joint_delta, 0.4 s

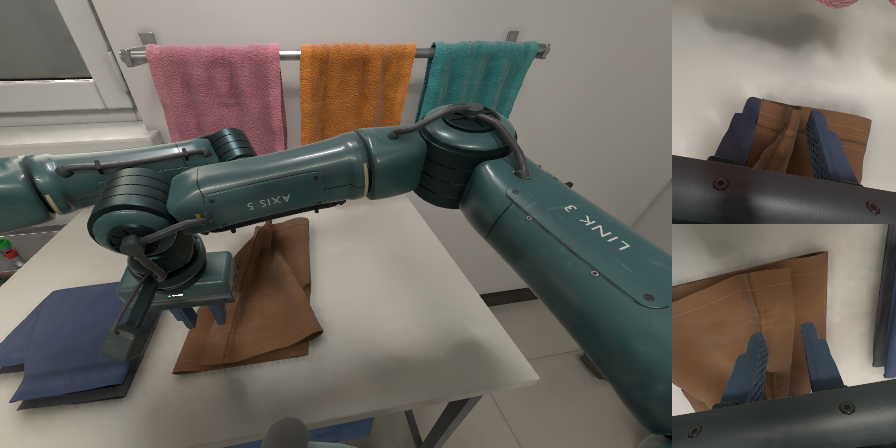R joints 101 -7 -94 91 -89 83 -83, 367 137 850, 17 6 -98, -2 100 5, 30. L joints 98 22 -99 83 66 -70 68, 627 81 861, 57 1 -82, 2 -100 0, 40. Torso joints 245. Base. Camera 115 -14 1187, 79 -12 -60, -15 -99 0

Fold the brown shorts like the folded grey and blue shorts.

R472518468504497498485499 L466466493457472524508500 B500500500
